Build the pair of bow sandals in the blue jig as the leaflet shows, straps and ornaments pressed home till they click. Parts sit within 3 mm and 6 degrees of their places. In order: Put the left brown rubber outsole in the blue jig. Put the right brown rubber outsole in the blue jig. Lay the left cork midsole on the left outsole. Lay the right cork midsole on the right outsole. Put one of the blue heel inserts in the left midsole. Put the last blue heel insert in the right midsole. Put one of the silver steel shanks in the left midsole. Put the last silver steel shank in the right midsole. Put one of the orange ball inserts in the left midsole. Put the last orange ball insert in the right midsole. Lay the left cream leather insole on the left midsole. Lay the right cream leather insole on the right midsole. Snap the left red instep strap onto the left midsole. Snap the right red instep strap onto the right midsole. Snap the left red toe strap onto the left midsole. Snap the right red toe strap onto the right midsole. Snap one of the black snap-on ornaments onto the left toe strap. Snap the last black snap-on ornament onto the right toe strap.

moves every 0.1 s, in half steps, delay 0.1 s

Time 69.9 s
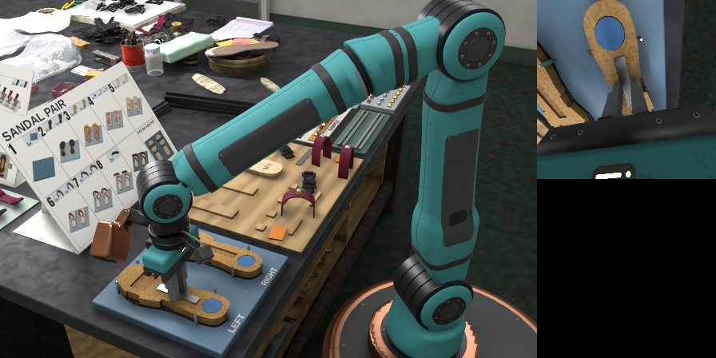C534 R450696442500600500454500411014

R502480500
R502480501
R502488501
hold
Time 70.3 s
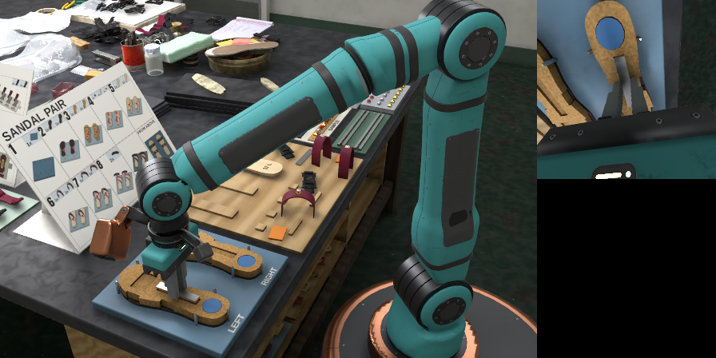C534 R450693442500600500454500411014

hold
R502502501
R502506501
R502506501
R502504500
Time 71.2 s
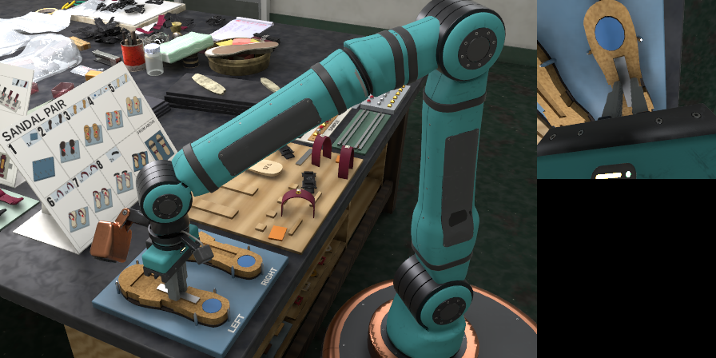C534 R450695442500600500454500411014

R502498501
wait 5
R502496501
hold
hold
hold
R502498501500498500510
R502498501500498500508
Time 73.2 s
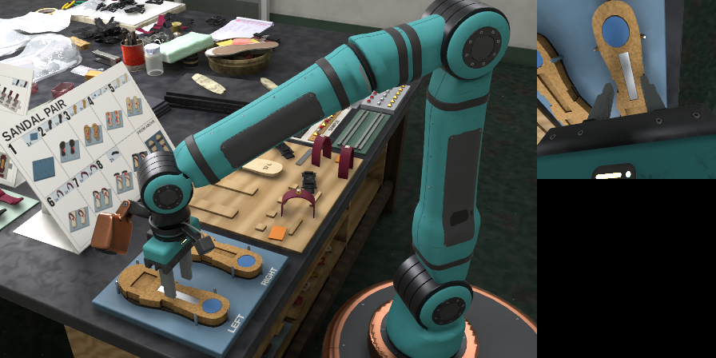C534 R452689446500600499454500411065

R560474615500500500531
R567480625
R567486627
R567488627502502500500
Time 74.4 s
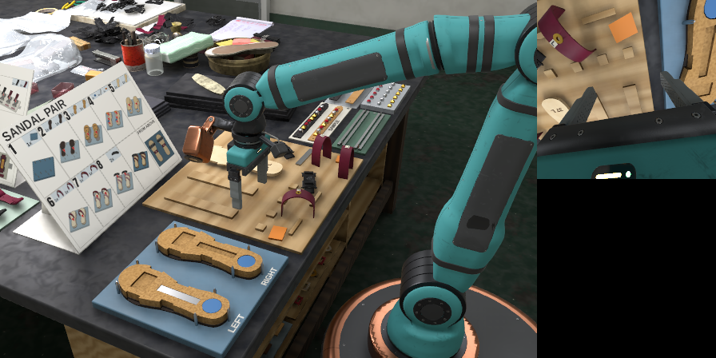C534 R487684512499600498452498412104

R565506628
R568508629
R568510629502502500500
R567512627
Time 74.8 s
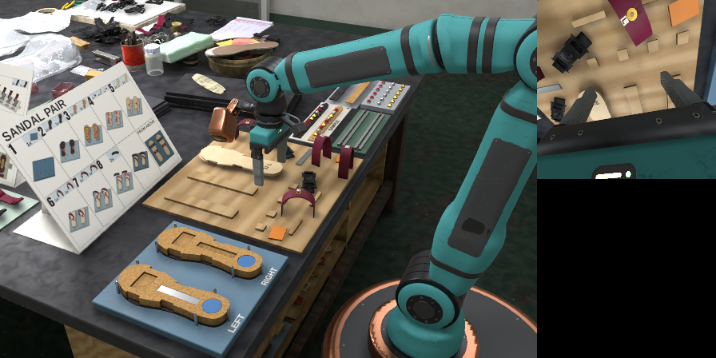C534 R499685535500600499452499412104

R565516628
R565518628
R563522620
R558526609
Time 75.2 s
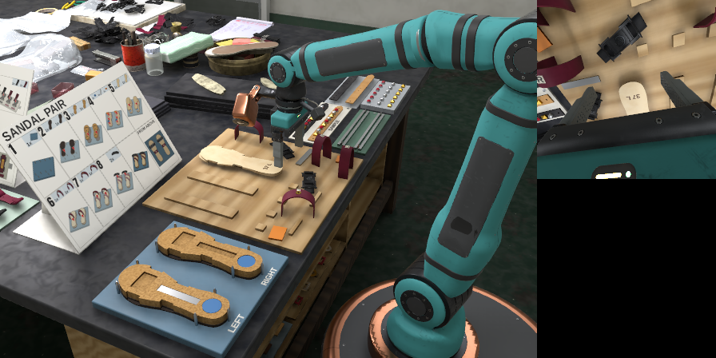C534 R510689558499600498451498413104

R548528591
R536530569
R524526546
R514522523
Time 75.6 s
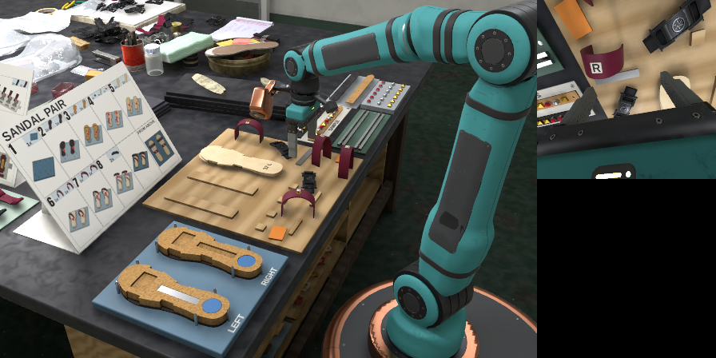C534 R519694574499600499451498413104

R507514511502502500500
hold
R500502500
hold
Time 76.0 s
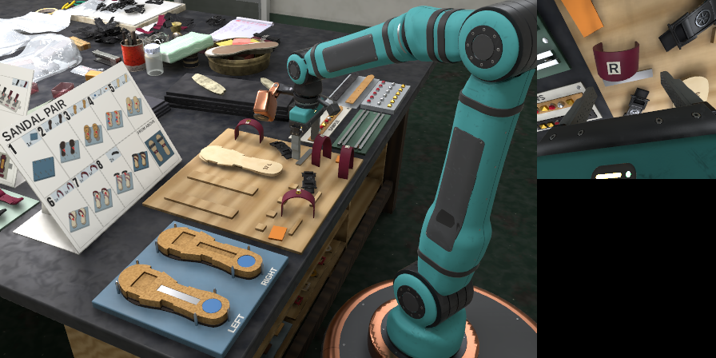C534 R520697576500600499450499413104

hold
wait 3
R499498496
hold
hold
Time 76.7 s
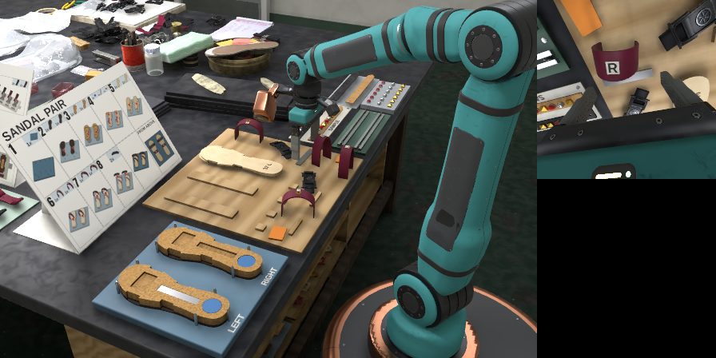C534 R519697576500600499450499413104

hold
R501506496
R503516495502500500500
R503524495
R501522498
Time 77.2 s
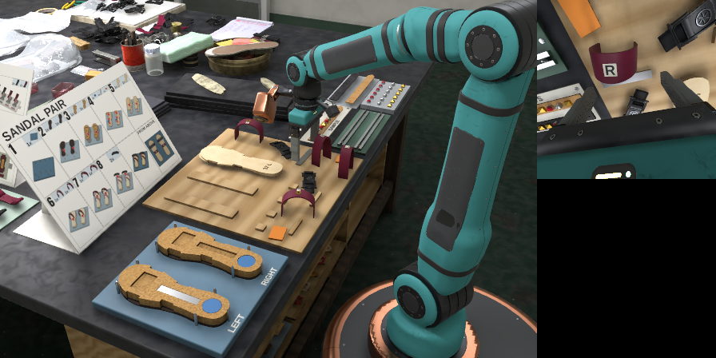C534 R520699575500600500450500413104

R502516500
R502510500
R502506500
R500502498500500500495
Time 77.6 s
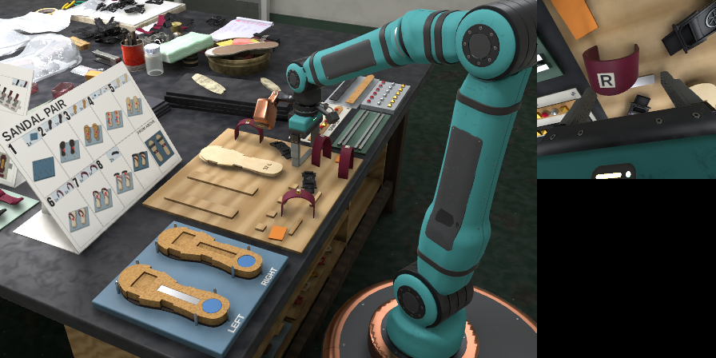C534 R520702575500600500450500413104

hold
R501498498500500500495
hold
R502498500500500500495
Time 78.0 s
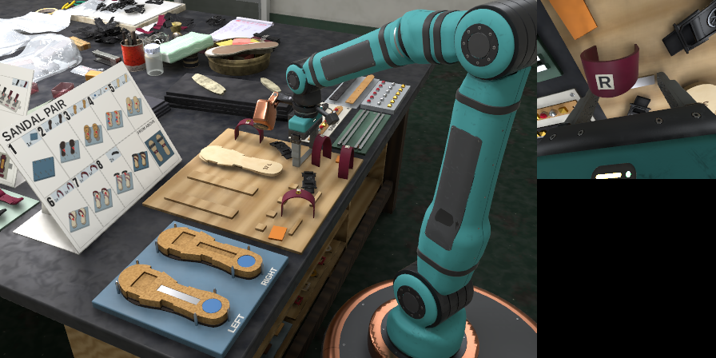C534 R520703575500600500450500413094

hold
R500498498500500500495
hold
R501496498
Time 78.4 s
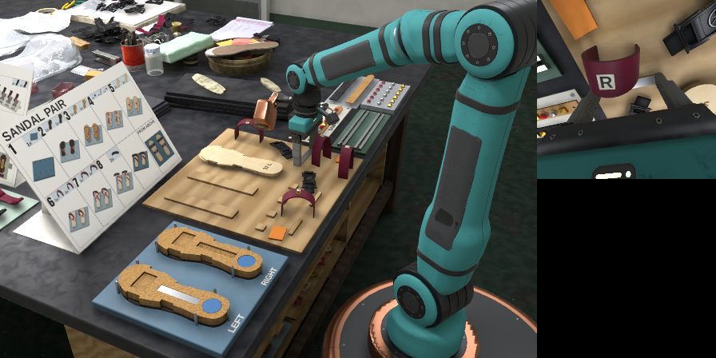C534 R520703575500600500450500413087

R502484500
R499470496500498500495
R490452478500492500500
R478444454500480500500
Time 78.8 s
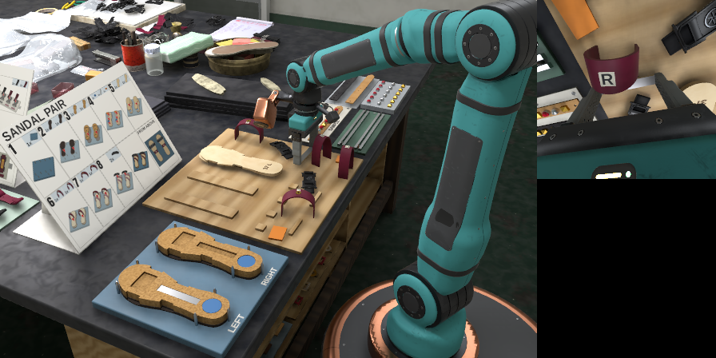C534 R519700575500600500451500413087

R462444421500466500500
R446452394500454500500
R438462377500446500500
R434470370498442500500
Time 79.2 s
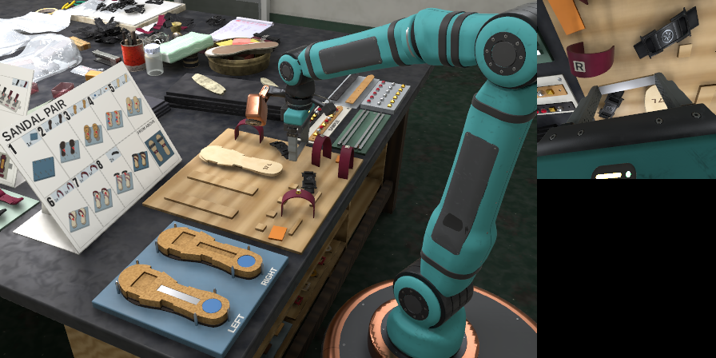C534 R512690561501600501471501404087

R434478368496440501500
R434482368496440501500
R434486368497442503500
R433488366499442502500
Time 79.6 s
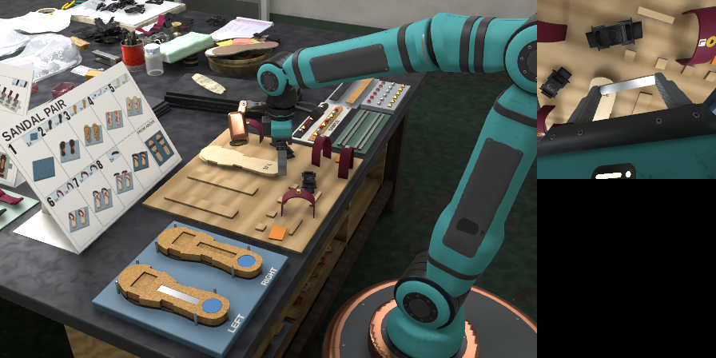C534 R499686537501600501509501400087

R433492366498440500500
R433494366498440500500
R433498366496440501500
R433502366496440501500
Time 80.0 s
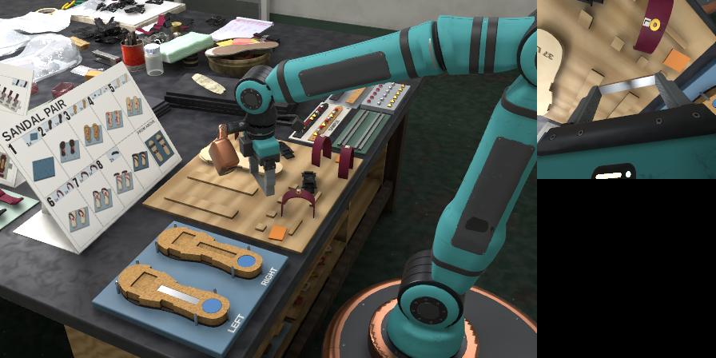C534 R487685513501600502545501410087

R433506366496440499500
R434510368498442499500
R436516378498446500500
R443520390496452501500
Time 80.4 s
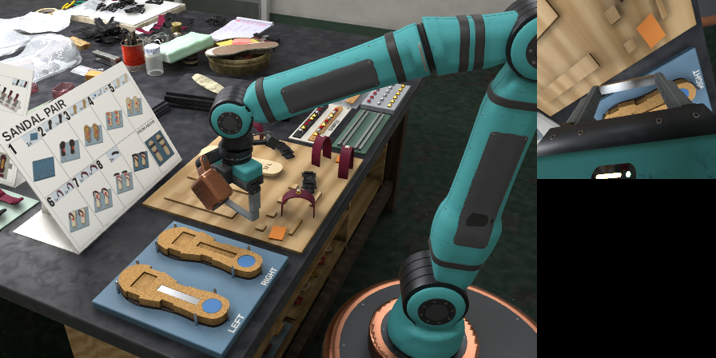C534 R475686489501600501574500433087

R458524414496462501500
R470524437498472500500
R482522463498482500500
R491518480
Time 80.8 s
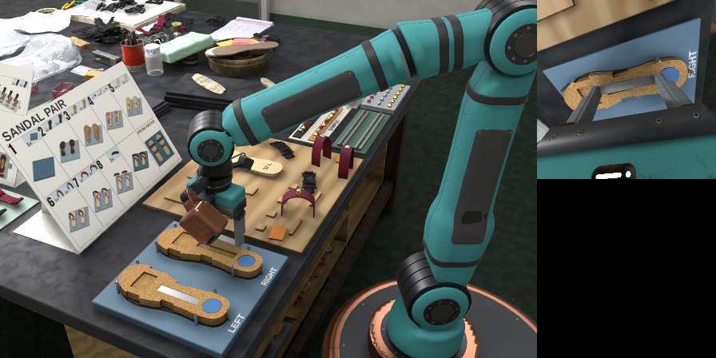C534 R467691475501600501587500452087

R496510493498496500500
R500504498
hold
hold
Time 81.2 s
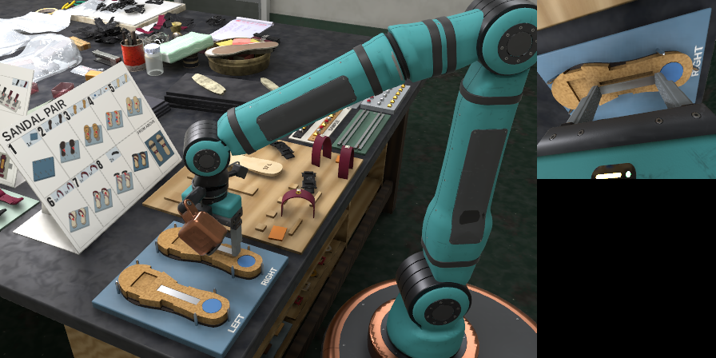C534 R466693473500600500589500454087

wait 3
R502498501
hold
hold
R502496501
hold
hold
R504502501502500500500
R504506501504500499500
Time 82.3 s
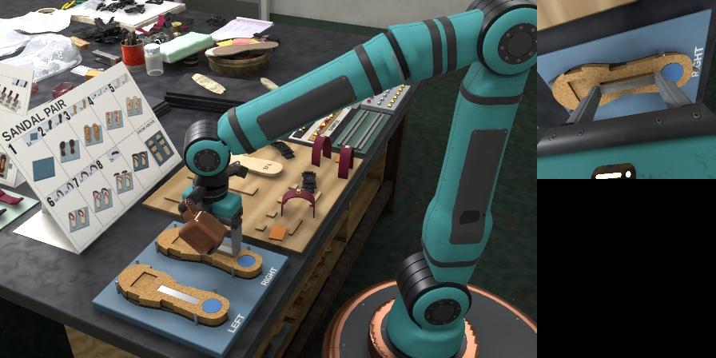C534 R466693473500600500589500454087

R502506501
R502504501
R502504500
R502504500
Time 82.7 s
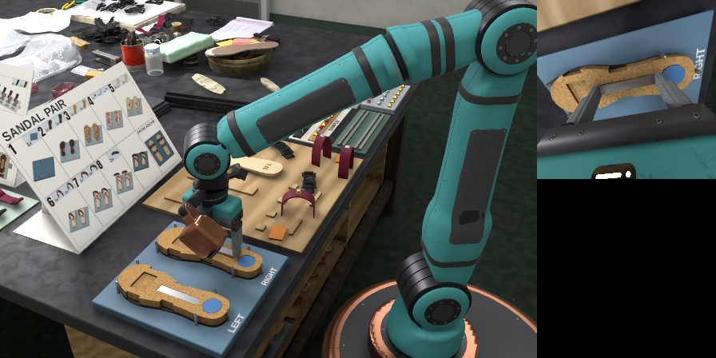C534 R466695474501600502589500454087

hold
R502500501
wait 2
R502498500
hold
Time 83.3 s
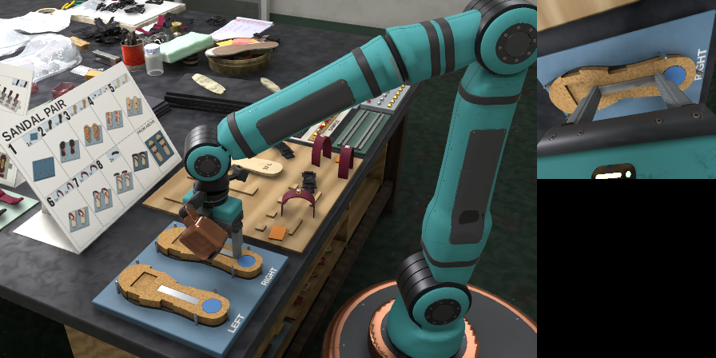C534 R466695473501600502589500454087

hold
R502498500500500500510
R502498500500500500508
hold
hold
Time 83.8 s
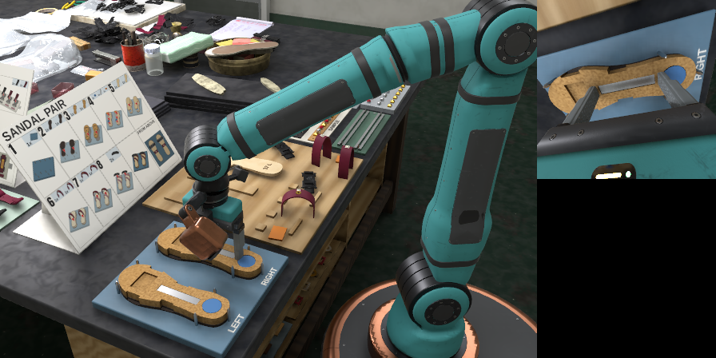C534 R466695473501600502589500454095

R502490501
R502478501
R510462506500510502495
R522452513500526502500
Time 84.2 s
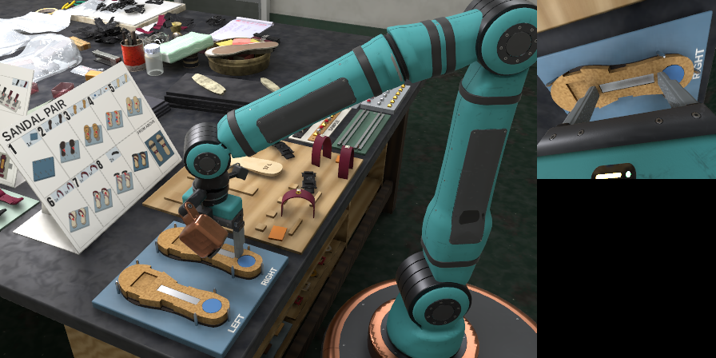C534 R467692474501600502588500453090

R542452527500548500495
R559462539498570500500
R572476548498586500495
R579490550500594502500
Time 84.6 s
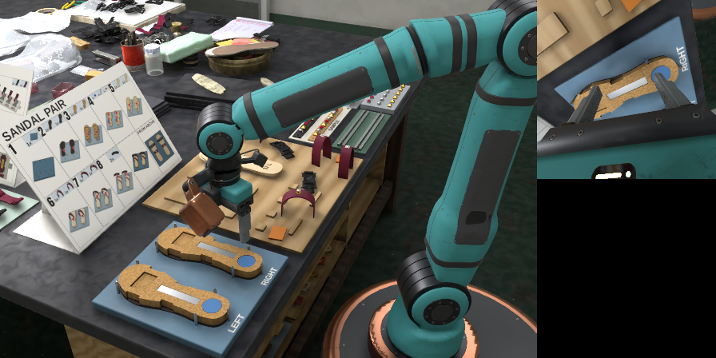C534 R476685480501600500563500423080

R579502550500596502495
R579510550500596502500
R574520549500590500495
R569528544500582500500
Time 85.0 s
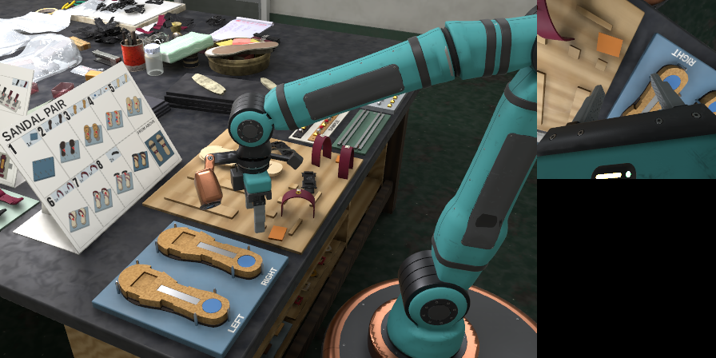C534 R490687489500600500508500400070

R556534535502566500495
R541538525502548501500
R527536516502530500495
R514528507500516500500
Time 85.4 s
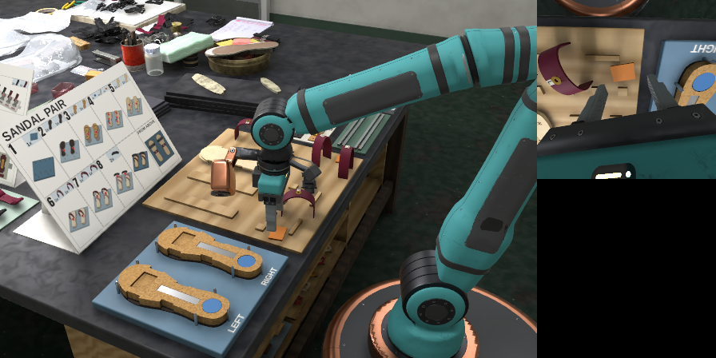C534 R498694494500600500473500404060

R507516502
hold
R502502500
hold
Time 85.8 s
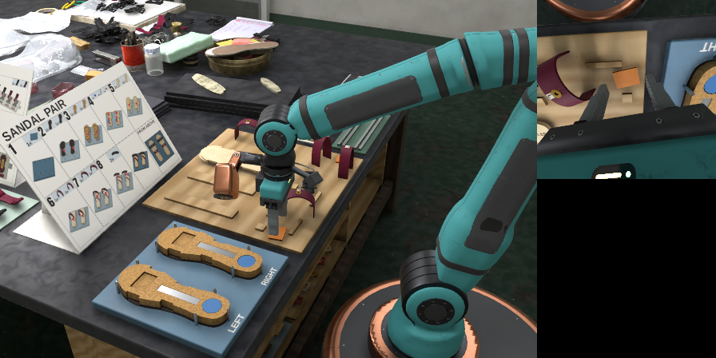C534 R499696495500600500471500404060

hold
hold
R502508500
R500518500502500501500
R500524500
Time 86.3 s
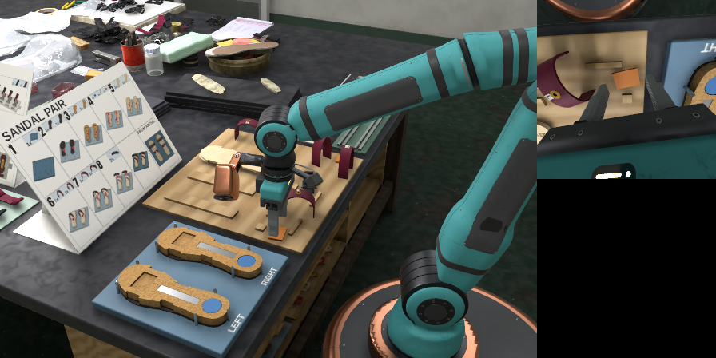C534 R499698495500600500471500404060

R502524500
R502518500
R502512500
R500506500
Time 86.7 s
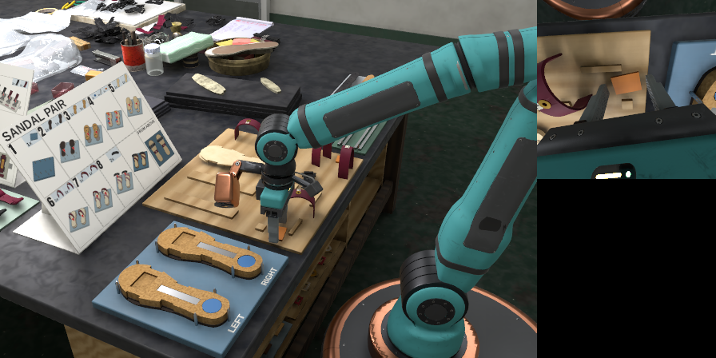C534 R499702495500600501471501404060

R502502500500500500495
R502500500
R502498500500500500495
hold
